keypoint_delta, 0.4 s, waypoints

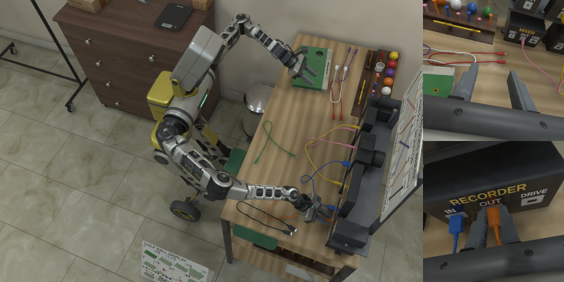R 365 1426 502, 76 57 -31, -39 0 -92, 19. L 377 1286 1136, 76 57 -32, -39 0 -92, 45. Base. Camera 2292, -6 84 53, 100 7 0

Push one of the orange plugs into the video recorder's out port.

R499500500493500482507500516 L500500500 B500500500
